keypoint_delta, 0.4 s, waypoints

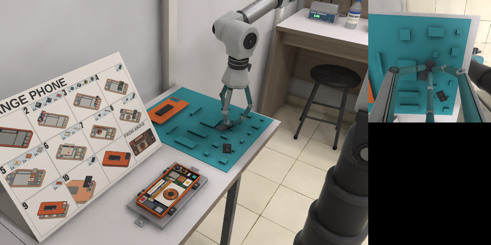R 168 603 887, 0 100 0, 46 0 -89, 13, tips 0 -18 199, 8 8 197, -6 6 197. Base. Camera 626, 1 56 83, 100 -3 0

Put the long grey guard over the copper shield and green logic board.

R499480500498499506504499494t500501501i506500503m493502503 B500500500
